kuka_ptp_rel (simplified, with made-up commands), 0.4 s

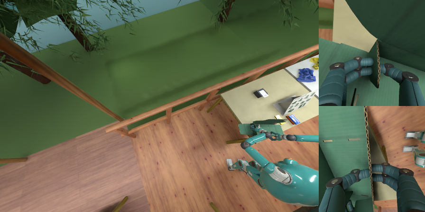R joints 119 47 -113 113 -98 48 93, 454 -65 44, 19 10 -98, -98 0 -19, 0, tips 0 -10 129, 12 5 130, -12 5 130. L joints 66 40 -54 103 -153 81 -4, 589 100 35, 63 -3 -78, 22 -95 21, 0, tips 0 11 128, 12 -5 129, -12 -6 130. Torso joints 447. Base. Camera 213 1305 1616, 38 8 -92, 5 -100 -7

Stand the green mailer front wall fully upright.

R: PTP_REL {A1 -4.15, A2 -1.52, A3 4.59, A4 -13.18, A5 21.18, A6 6.36, A7 -21.32}
R: SET_thumb({thumb_x 0.0, thumb_y 0.9, thumb_z -0.3})
R: SET_index({index_x 0.0, index_y -1.1, index_z 0.3})
R: SET_middle({middle_x 0.0, middle_y -1.0, middle_z -0.1})
L: PTP_REL {A1 3.59, A2 1.51, A3 -11.31, A4 2.03, A5 -10.07, A6 -1.20, A7 12.64}
SET_torso({t1 1.0})
